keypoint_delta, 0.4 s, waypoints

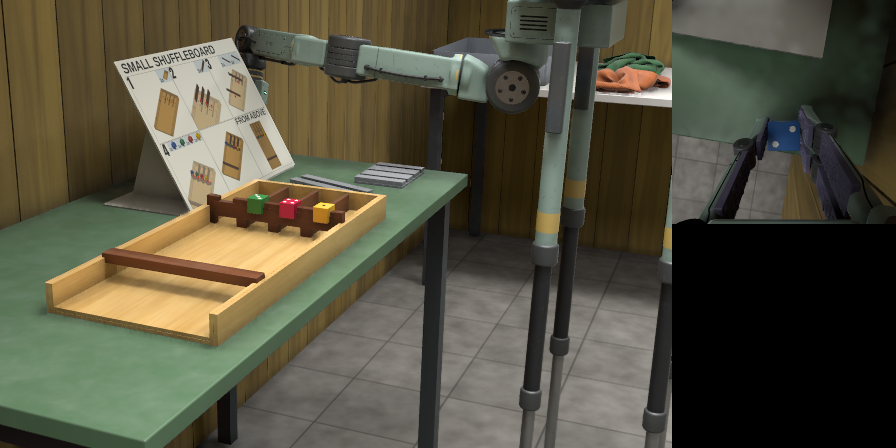R -217 516 2323, -7 95 -30, -97 0 24, 31. Base. Camera 543, 0 30 95, 100 -1 0

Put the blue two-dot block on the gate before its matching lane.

R519478488471500507529500493 B500500500
